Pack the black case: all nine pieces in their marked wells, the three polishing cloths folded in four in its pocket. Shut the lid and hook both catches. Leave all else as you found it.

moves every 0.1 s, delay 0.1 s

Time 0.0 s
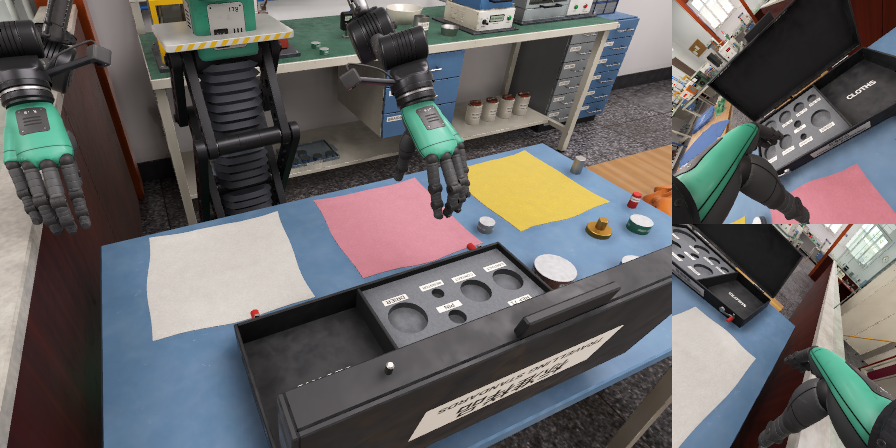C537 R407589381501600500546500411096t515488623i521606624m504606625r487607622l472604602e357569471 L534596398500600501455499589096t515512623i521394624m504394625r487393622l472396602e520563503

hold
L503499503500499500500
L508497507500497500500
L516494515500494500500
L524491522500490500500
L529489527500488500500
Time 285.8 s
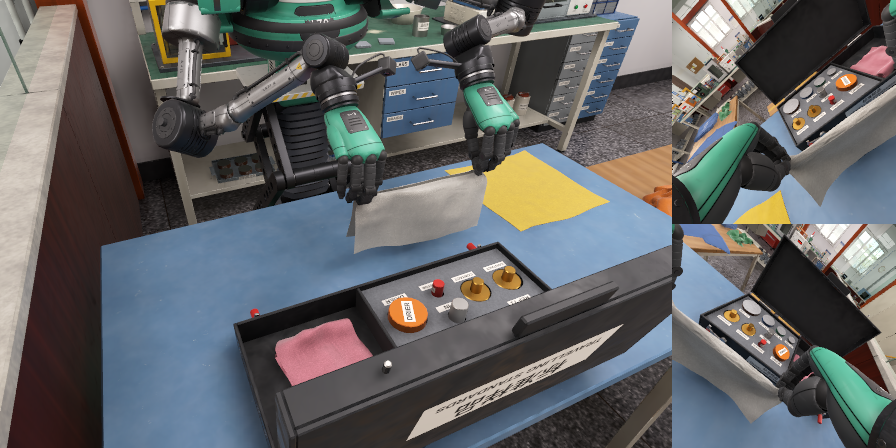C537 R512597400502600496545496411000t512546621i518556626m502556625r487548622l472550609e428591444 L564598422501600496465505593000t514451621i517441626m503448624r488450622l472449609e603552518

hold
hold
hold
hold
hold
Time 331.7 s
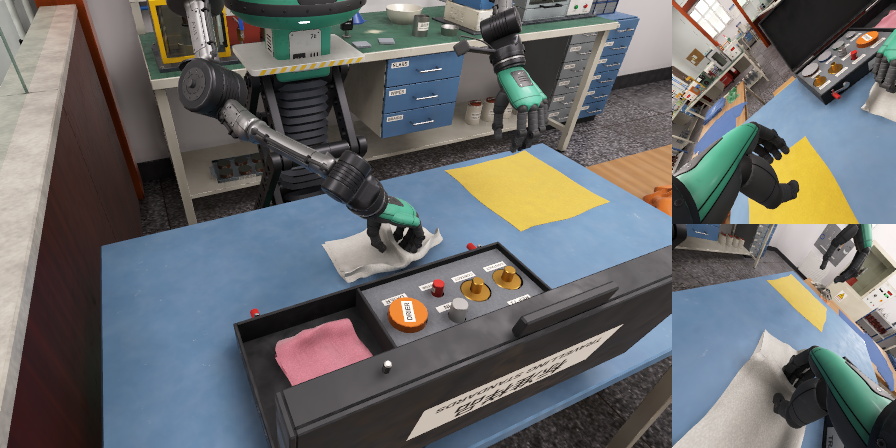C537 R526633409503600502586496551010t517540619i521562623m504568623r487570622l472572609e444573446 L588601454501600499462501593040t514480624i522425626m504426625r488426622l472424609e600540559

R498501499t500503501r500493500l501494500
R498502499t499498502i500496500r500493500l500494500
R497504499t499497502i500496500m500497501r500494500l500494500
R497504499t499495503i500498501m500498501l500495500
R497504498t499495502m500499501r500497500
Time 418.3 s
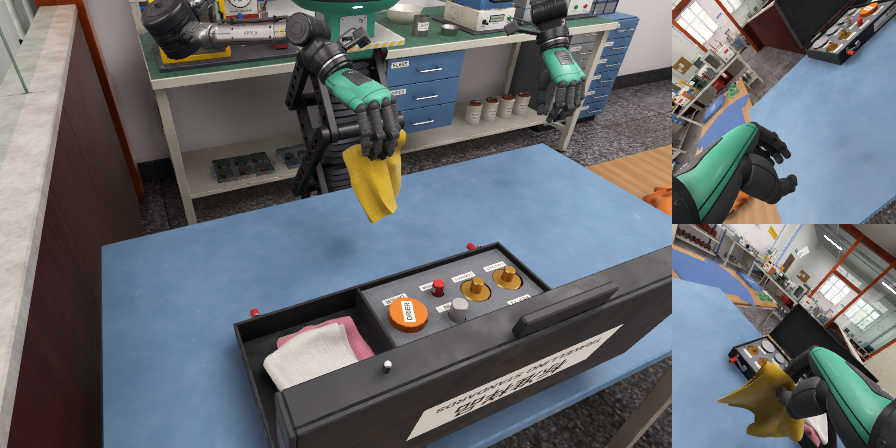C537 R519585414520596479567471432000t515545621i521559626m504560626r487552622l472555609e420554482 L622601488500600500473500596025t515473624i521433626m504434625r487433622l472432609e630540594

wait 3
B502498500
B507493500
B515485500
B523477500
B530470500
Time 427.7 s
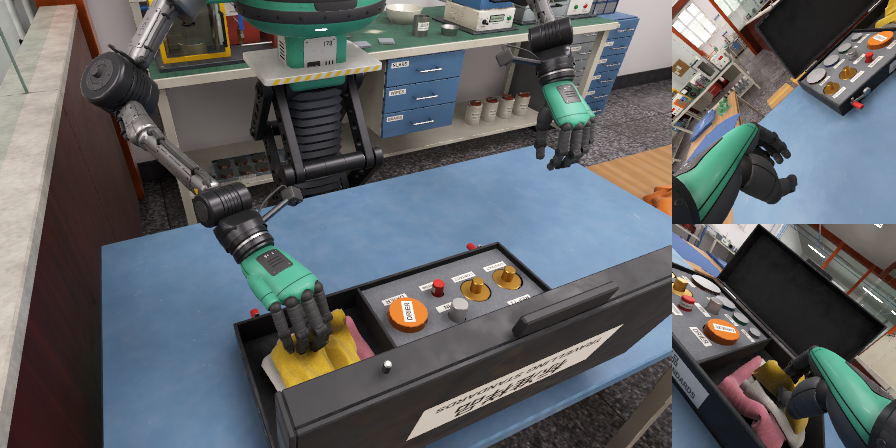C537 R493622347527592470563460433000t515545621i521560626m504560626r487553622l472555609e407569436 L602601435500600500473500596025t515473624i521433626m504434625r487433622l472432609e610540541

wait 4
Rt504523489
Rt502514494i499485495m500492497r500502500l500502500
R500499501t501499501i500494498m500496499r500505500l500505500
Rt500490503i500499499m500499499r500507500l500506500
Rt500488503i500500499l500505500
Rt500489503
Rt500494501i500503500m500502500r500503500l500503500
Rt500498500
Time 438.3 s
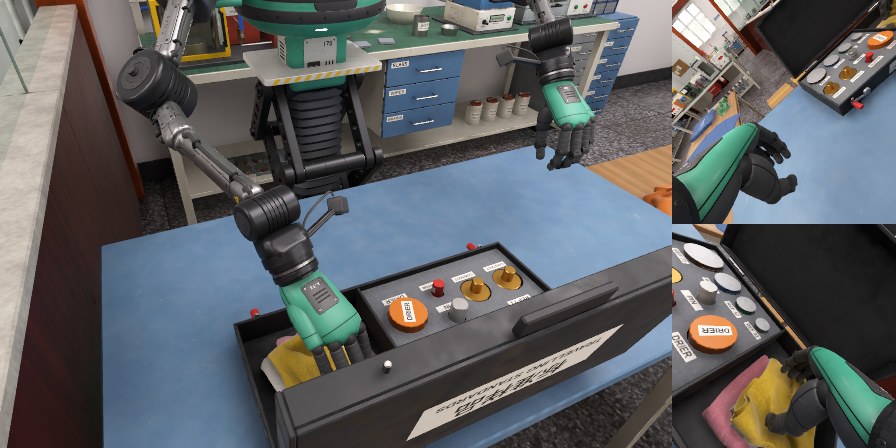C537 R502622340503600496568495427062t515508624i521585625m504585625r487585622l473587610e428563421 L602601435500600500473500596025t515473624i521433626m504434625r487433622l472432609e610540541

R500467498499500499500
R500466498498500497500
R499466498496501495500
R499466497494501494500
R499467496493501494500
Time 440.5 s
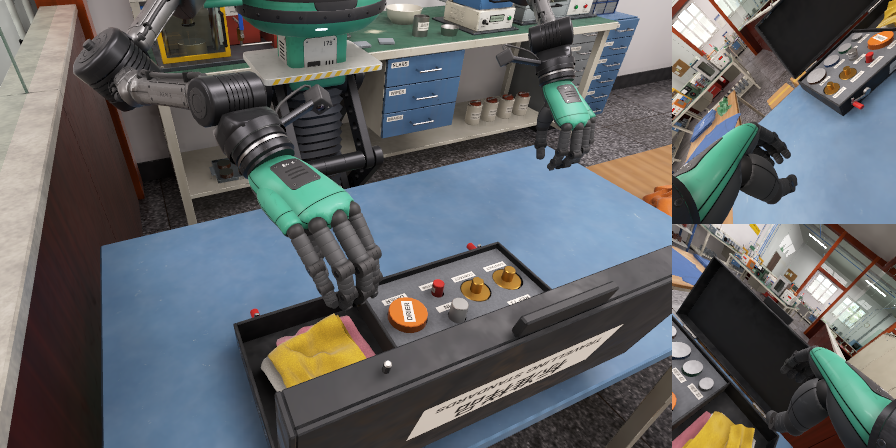C537 R502581333523594474562466429058t515511624i521584625m504584625r488584622l473586610e416555421 L602601435500600500473500596025t515473624i521433626m504434625r487433622l472432609e610540541

R489525515504502503500t500501500i500499500m499500500
R488527515505502504500t500507499i500495500m500497500r500497500l500497500
R489528515507503505500t499498500i500499500
R490528515507503506500t499500500i500497500r500497500l500499500
R491529513508503506500t500501500l500498500
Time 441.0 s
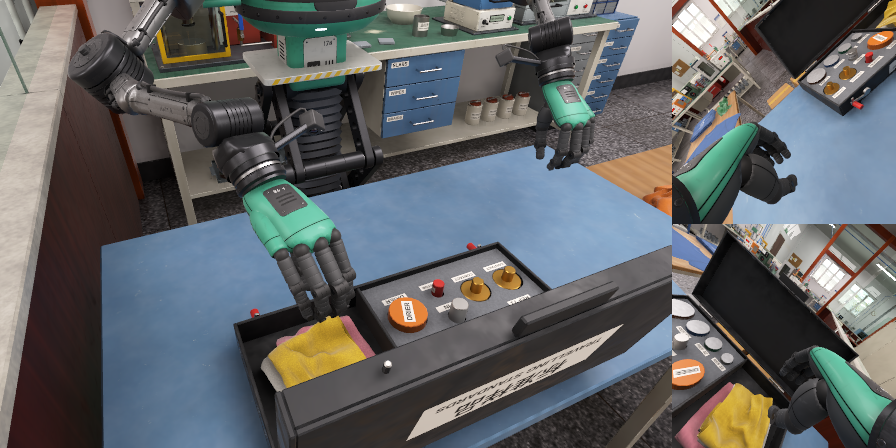C537 R496594341516597482561476424048t515517624i521579625m504580625r488580622l473582610e411558425 L602601435500600500473500596025t515473624i521433626m504434625r487433622l472432609e610540541

R492530512508503506500t500507500i500497500m500499500r500497500l500497500
R493531511507503506500t500499500i500500501
R494532509505503505500t500506500i500496500m500497500r500498500l500498500
R495531506503502503500t500498500i500498500m500498500l500500499
R497529505t500502500m500499500r500499500l500499500
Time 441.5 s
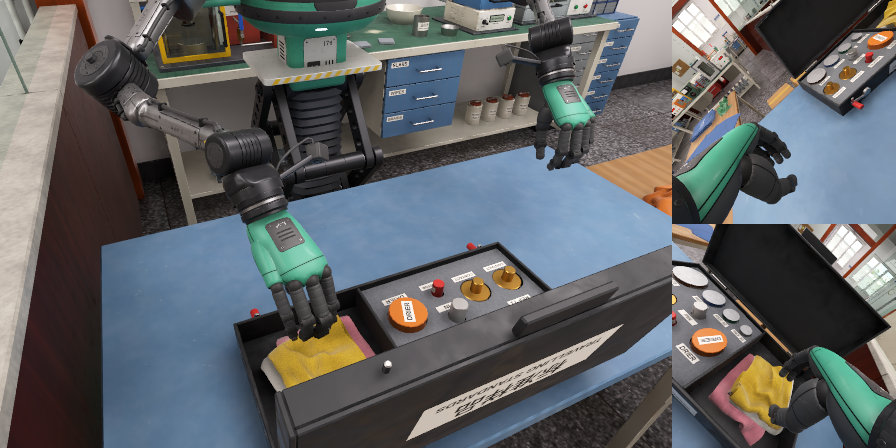C537 R492612347505600493558491419041t515521624i521575625m504577625r488577622l473578609e412562427 L602601435500600500473500596025t515473624i521433626m504434625r487433622l472432609e610540541

R498522503t500497500m500498500
R499514501
R500507500
hold
hold
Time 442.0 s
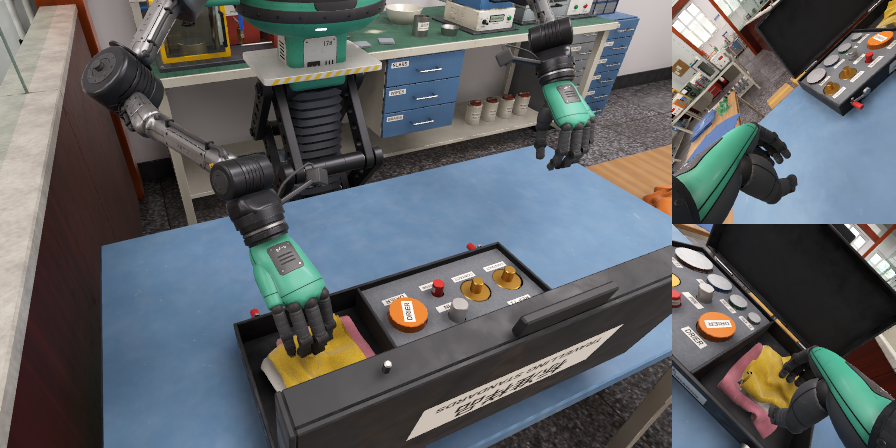C537 R491619348505600493558492419042t515518624i521575625m504575625r488576622l473578610e412564428 L602601435500600500473500596025t515473624i521433626m504434625r487433622l472432609e610540541

hold
R500502501501500500500
R500505501
R501508501501500501500
R501509501501500501500
R501510501501500501500
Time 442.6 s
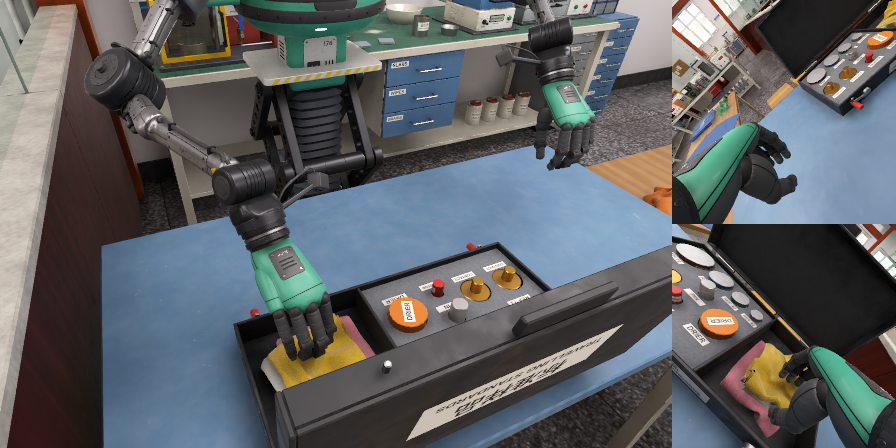C537 R492621349504600495558493419042t515518624i521575625m504575625r488576622l473578610e413565428 L602601435500600500473500596025t515473624i521433626m504434625r487433622l472432609e610540541

R501510501502500501500
R501509501
R500507500
hold
hold
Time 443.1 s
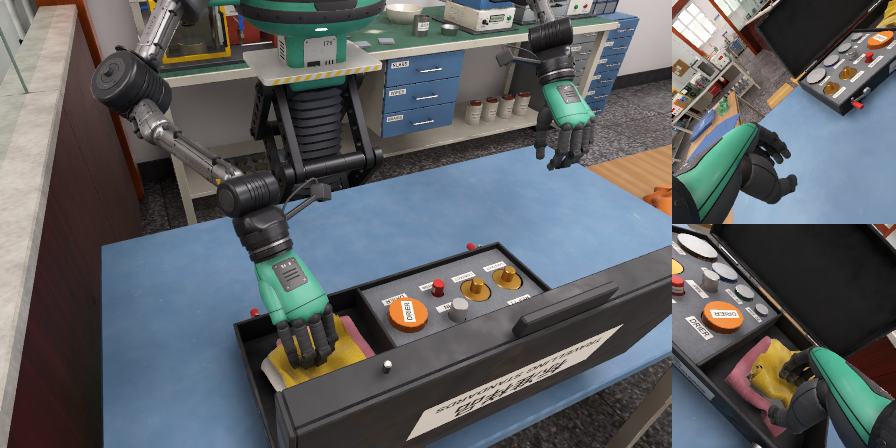C537 R492626349503600497558495419042t515518624i521575625m504575625r488576622l473578610e415566428 L602601435500600500473500596025t515473624i521433626m504434625r487433622l472432609e610540541

hold
Rt500501500i500499500r500496500l500496500
Rt501507500i500496500m500499500r500494500l500494500
Rt500502500i500498500m500498500r500498500l500500499
Rt500505500i500497500r500497500l500497500
Rt500511498i500494499m500496499r500496500l500496500
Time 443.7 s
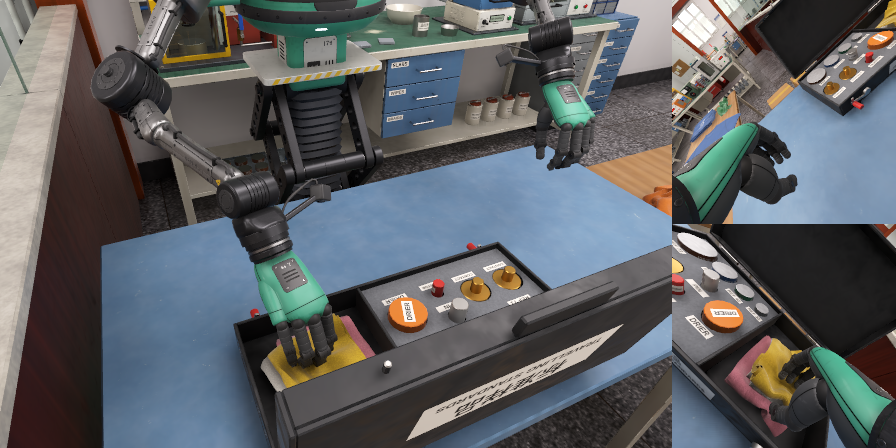C537 R492626349503600496558495419037t515522624i521572625m504574625r488572622l473574609e415566428 L602601435500600500473500596025t515473624i521433626m504434625r487433622l472432609e610540541

Rt500499500i500499500m499500500r500499500l500498500
Rt500506499i500496499m500498500r500496500l500496500
Rt500495501i500502501m500499501r500502500l500502500
Rt500500501i500499500m500496500r500499500l500499500
Rt500503500i500498500m500499500r500497500l500497500
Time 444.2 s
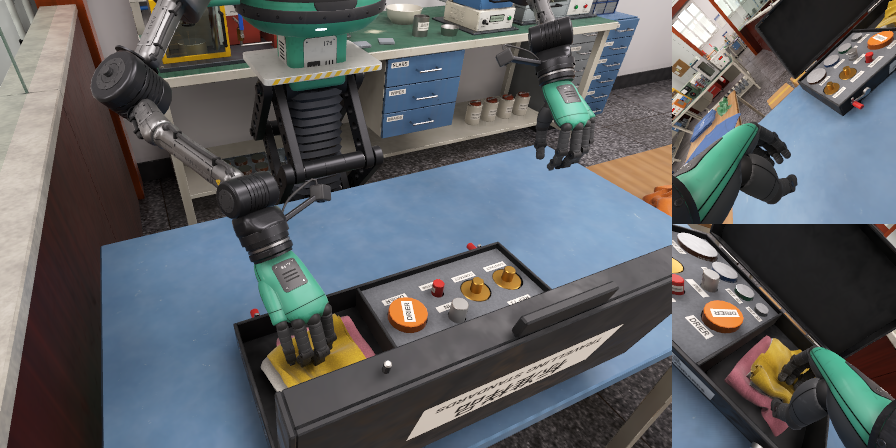C537 R492626349503600496558495419030t515526624i521569625m504571625r488569622l472571609e415566428 L602601435500600500473500596025t515473624i521433626m504434625r487433622l472432609e610540541

Rt500501500i500499500m500498500r500499500l500499500
Rt500505499i500497500r500496500l500496500
Rt501512497i500493499m500496499r500496500l500497500
Rt502521493i500489497m500494498
Rt503527489i500485495m500491497r500497500l500497500
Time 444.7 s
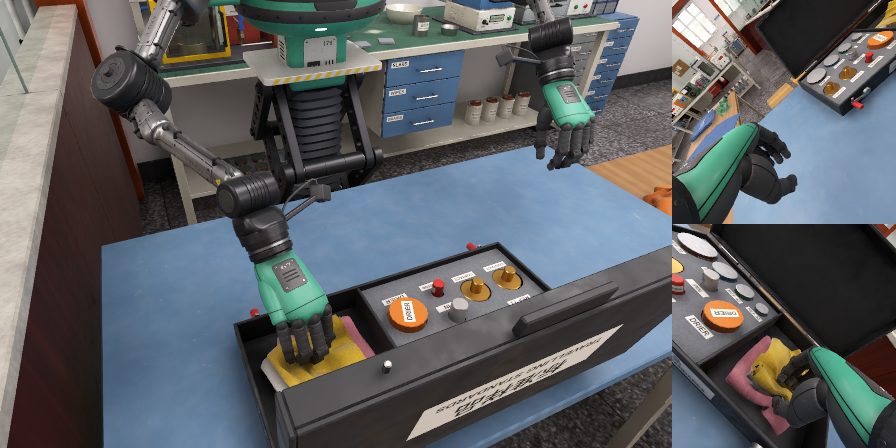C537 R492626349503600496558495419017t516534623i521564625m504568625r488565622l472567609e415566428 L602601435500600500473500596025t515473624i521433626m504434625r487433622l472432609e610540541

Rt502519492r500497500l500497500
Rt502515494i499490497m500494499l500497500
Ri499489496m500495499r500497500l500497500
Rt502516493i499487496m500494499r500497500l500497500
Rt502517492i499485495m500494498r500497500l500497500
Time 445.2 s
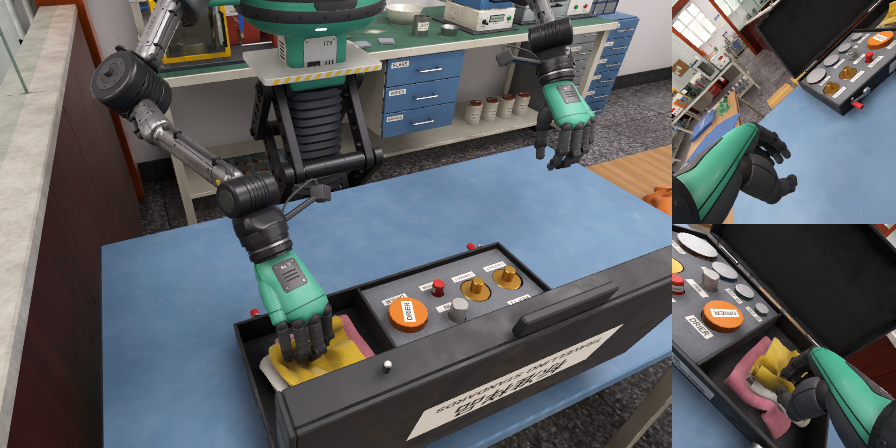C537 R492626349503600496558495419000t517546619i521561624m504561624r488560622l472562609e415566428 L602601435500600500473500596025t515473624i521433626m504434625r487433622l472432609e610540541

Ri499484495m500493498r500497499
Rt502518491r500497499l500498500
Ri500483494m501493498l500498500
Rt502519491m501493498r500498500
Rt502520490i500482493r500498500l500498500
Rm500492497r500498500
Rt502521490r500498500
hold
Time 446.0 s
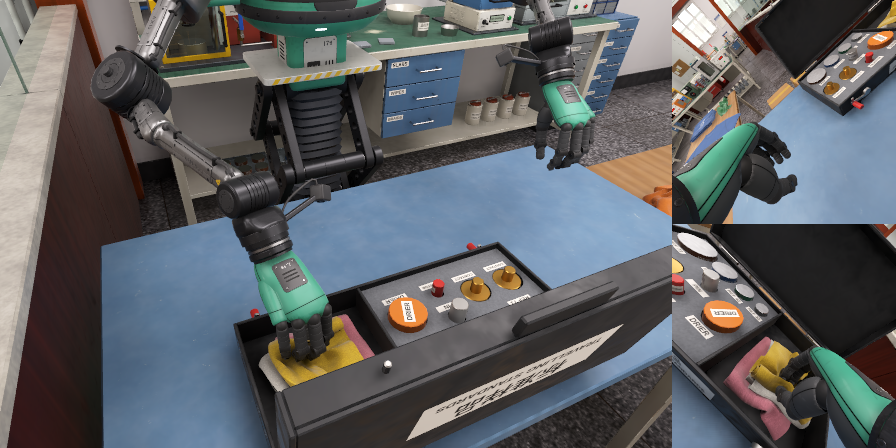C537 R492626349503600496558495419000t517546621i522560625m504559625r488556622l472557609e415566428 L602601435500600500473500596025t515473624i521433626m504434625r487433622l472432609e610540541

Ri498481493r500498500l501499500
Rt502521489m501491497
Rl500499500
Rt503522488i500480492m501491496r500498499l500499500
Ri500479492l500499500
Rm500491496l500499500
hold
Rr500498500l500499500
Rt503523488
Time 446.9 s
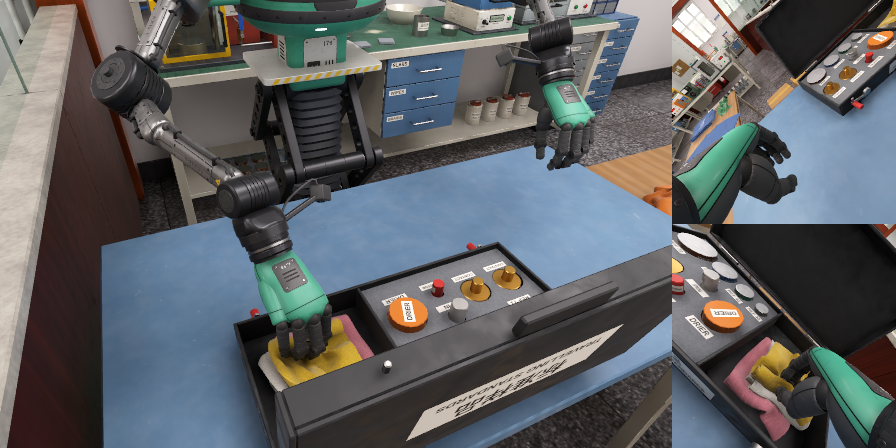C537 R492626349503600496558495419000t516545621i519560626m504558625r487554622l472555609e415566428 L602601435500600500473500596025t515473624i521433626m504434625r487433622l472432609e610540541

R500498500
R500495500
R500492500
R500491500
R501490500
R501490500
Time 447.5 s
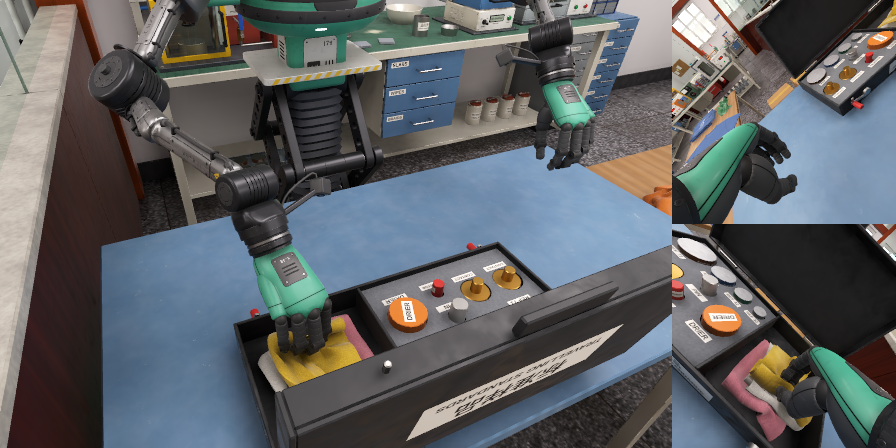C537 R492623349503600496558495419000t516545621i519560626m504558625r487553622l472554609e415565428 L602601435500600500473500596025t515473624i521433626m504434625r487433622l472432609e610540541

R501490499
R500491499
R500492499
R500494500
hold
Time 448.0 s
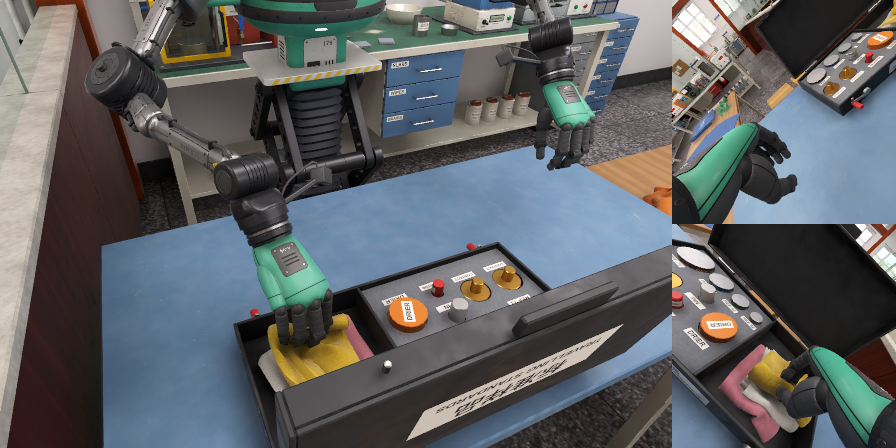C537 R492618349503600496558495419000t516545621i519560626m504558625r487553622l472554609e414564427 L602601435500600500473500596025t515473624i521433626m504434625r487433622l472432609e610540541

hold
hold
R500497500
R500494499
R500488499499501500500
R501484498498501499500e495494497
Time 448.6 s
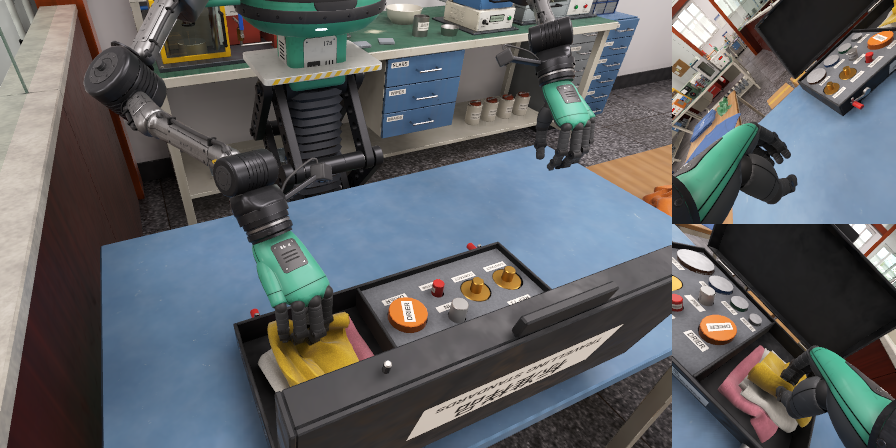C537 R492617348503600496558495419000t516545621i519560626m504558625r487553622l472554609e414564427 L602601435500600500473500596025t515473624i521433626m504434625r487433622l472432609e610540541

R501481498496500498500
R501481499495500496500
R501480499494500495500m501491496
R501480498493500495500
R501481497493500495500
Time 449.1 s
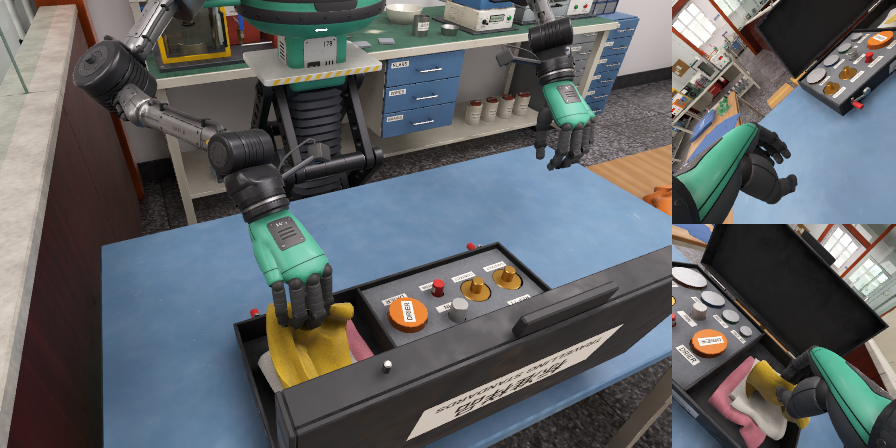C537 R493608347508599489557487419000t516545621i519560626m504558625r487553622l472554609e410562427 L602601435500600500473500596025t515473624i521433626m504434625r487433622l472432609e610540541

R501481497493500495500
R501481497494500496500
R501481497494500497500
R502481497496500497500
R502483497
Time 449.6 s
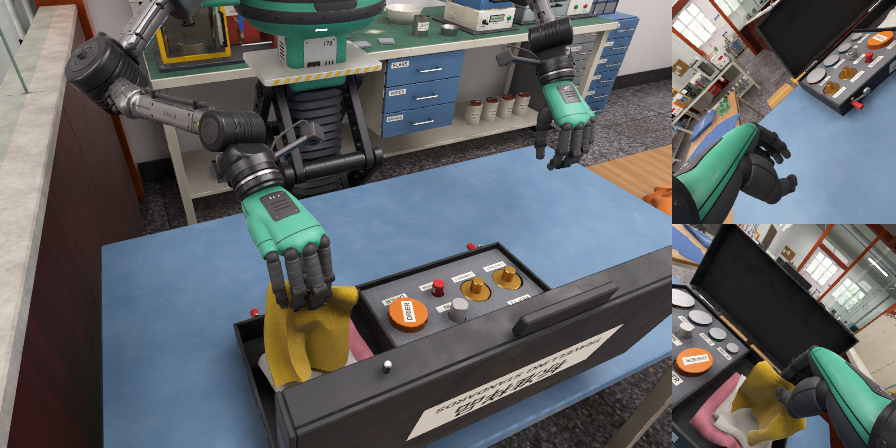C537 R494598345515596477556473422000t516546621i519561626m504558625r487552622l472554609e406561429 L602601435500600500473500596025t515473624i521433626m504434625r487433622l472432609e610540541

R502486497
R501491498
hold
R500499500
hold
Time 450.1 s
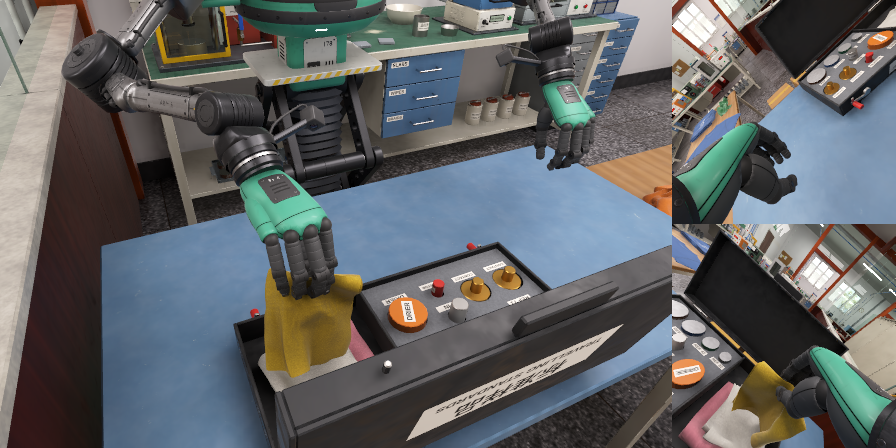C537 R494592344517596476555471422000t516546621i519561626m504558625r487552622l472554609e407559428 L602601435500600500473500596025t515473624i521433626m504434625r487433622l472432609e610540541

hold
hold
hold
hold
hold
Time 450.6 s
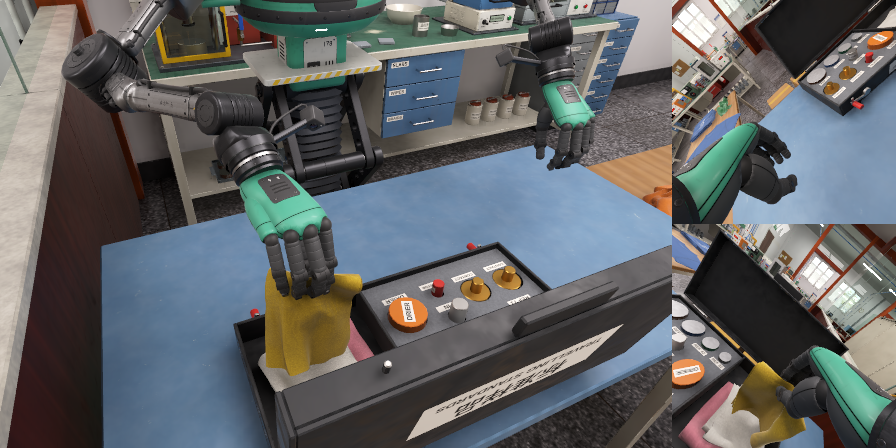C537 R494592344517596476555471422000t516546621i519561626m504558625r487552622l472554609e407559428 L602601435500600500473500596025t515473624i521433626m504434625r487433622l472432609e610540541

hold
hold
hold
hold
hold
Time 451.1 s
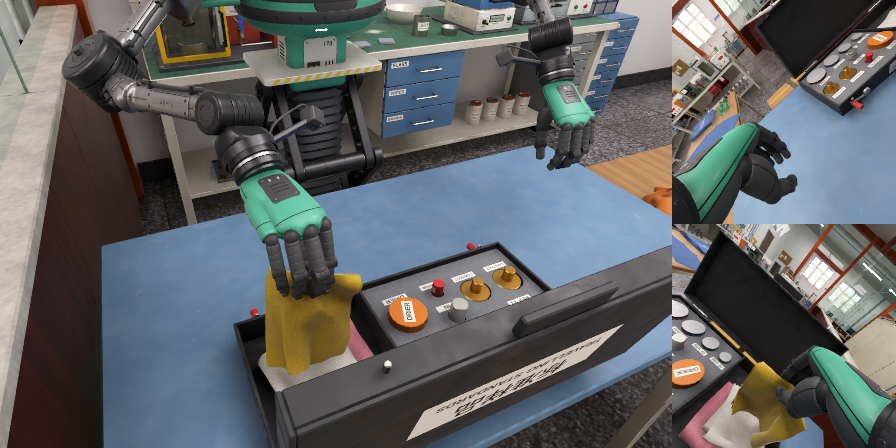C537 R495592344517596476555471422000t516546621i519561626m504558625r487552622l472554609e407559428 L602601435500600500473500596025t515473624i521433626m504434625r487433622l472432609e610540541

hold
hold
hold
hold
hold
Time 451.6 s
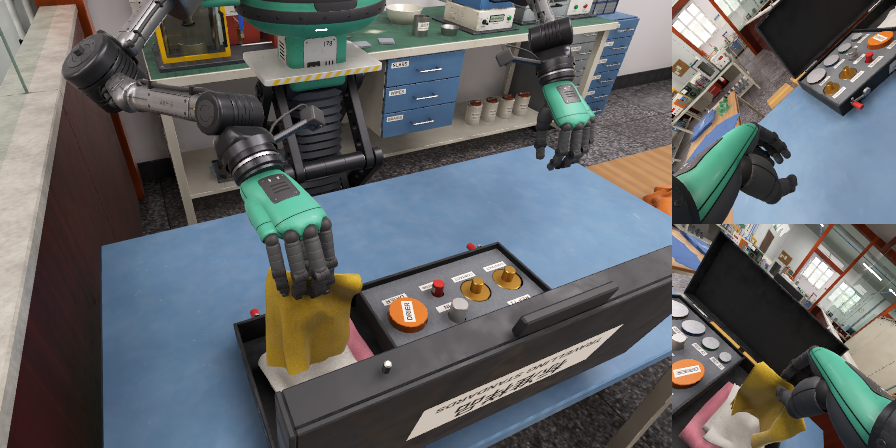C537 R495592344517596476555471422000t516546621i519561626m504558625r487552622l472554609e407559428 L602601435500600500473500596025t515473624i521433626m504434625r487433622l472432609e610540541

hold
hold
hold
hold
hold
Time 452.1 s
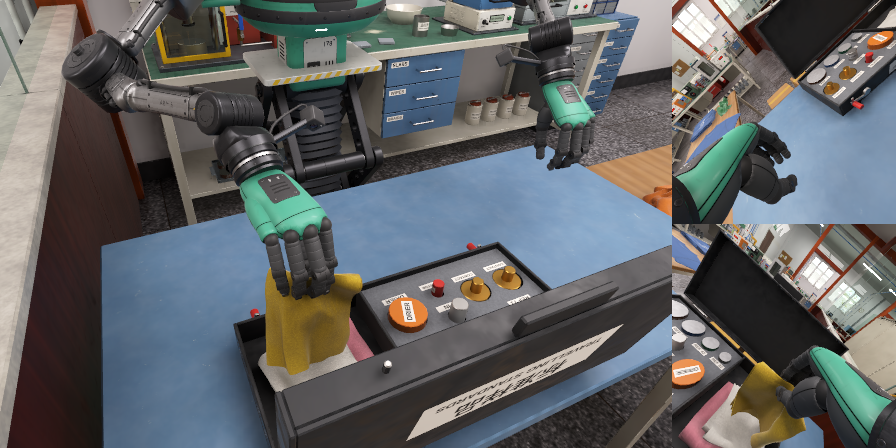C537 R494592344517596476555471422000t516546621i519561626m504558625r487552622l472554609e407559428 L602601435500600500473500596025t515473624i521433626m504434625r487433622l472432609e610540541

hold
hold
R500500501
R499500502
R498500503501500501500
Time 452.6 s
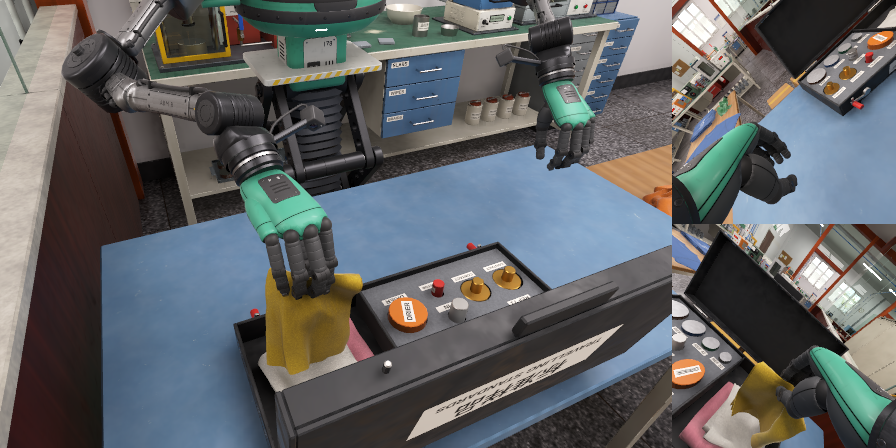C537 R495592344517596476555471422000t516546621i519561626m504558625r487552622l472554609e407559428 L602601435500600500473500596025t515473624i521433626m504434625r487433622l472432609e610540541

R497501505503500502500
R497501505506501504500
R498502505508501506500
R499502504510501507500
R499504504511502507500
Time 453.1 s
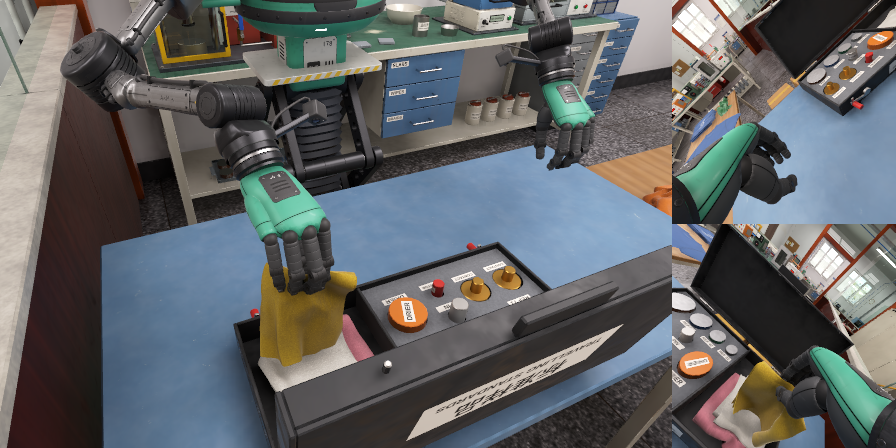C537 R493593347510598485556482419000t516546621i519561626m504558625r487552622l472554609e407558427 L602601435500600500473500596025t515473624i521433626m504434625r487433622l472432609e610540541

R498504504512502508500
R498504504511502508500
R499504504510501507500
R499505503509501506500
R498506503506501504500
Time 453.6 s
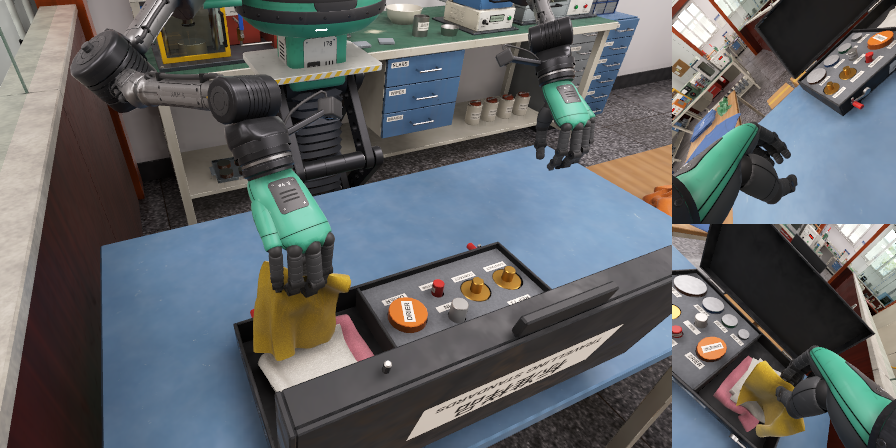C537 R492596350497600504555505416000t516545621i519560626m504558625r487552622l472554609e414557422 L602601435500600500473500596025t515473624i521433626m504434625r487433622l472432609e610540541

R498505503
R499504503
R499502502
hold
hold
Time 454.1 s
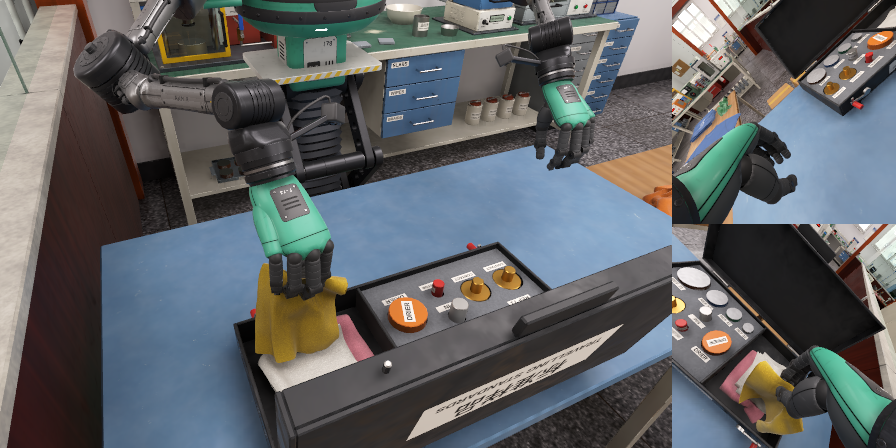C537 R491598351495600508554509416000t516545621i519560626m504558625r487552622l472554609e415557421 L602601435500600500473500596025t515473624i521433626m504434625r487433622l472432609e610540541

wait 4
R499498503
R498496506
R496493511
R494492515
R493493519501501500500
